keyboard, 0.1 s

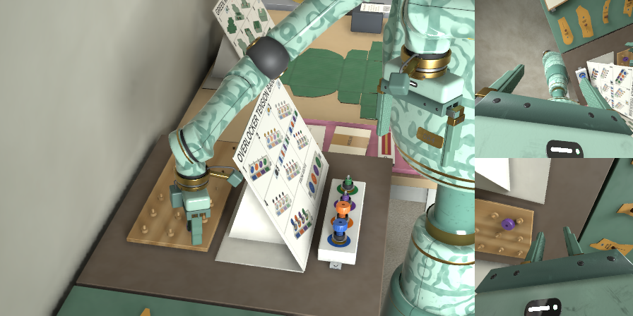R -93 982 1289, -1 100 1, 24 1 -97, 37. L 264 612 1025, 0 100 0, -66 0 75, 110. Base. Camera 1080, 0 53 85, 100 1 0

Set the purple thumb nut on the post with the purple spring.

R> a3 f7 w26 q6
